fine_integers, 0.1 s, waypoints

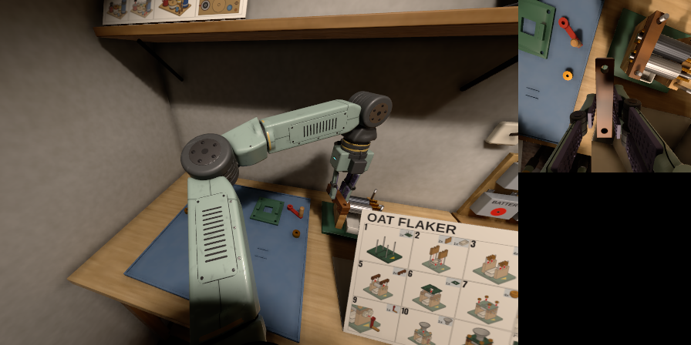R 650 -236 207, 0 0 -100, 5 -100 0, 21. Base. Camera 245 1 551, 83 1 -56, 1 -100 0
65004,-23598,20706,-31381,-727,65,2119,0,0,0

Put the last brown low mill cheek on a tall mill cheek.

66048,-29049,21113,-31371,1053,-74,1734,6,20,8
